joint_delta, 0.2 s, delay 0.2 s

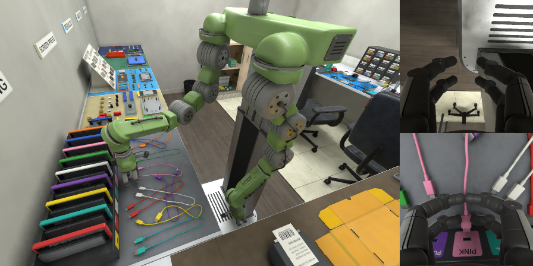R joints -27 13 47 46 53 -136 -10, 522 36 842, -3 2 -100, 2 100 2, 0, tips 18 -8 132, 18 5 132, -18 13 130, -18 -15 131. L joints 0 -44 20 60 164 61 -106, 18 198 462, -27 0 -96, 0 -100 0, 30, tips 18 23 147, 18 -23 147, -18 -23 147, -18 23 147. Torso joints 676. Base. Camera 443 578 1495, -29 -72 -63, -94 35 4

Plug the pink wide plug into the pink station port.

R500507489500489512491500t500511492i500483488m500486493r500514492 L500500500500500500500501t500500499i500500500m500500500r500500501 B500500500
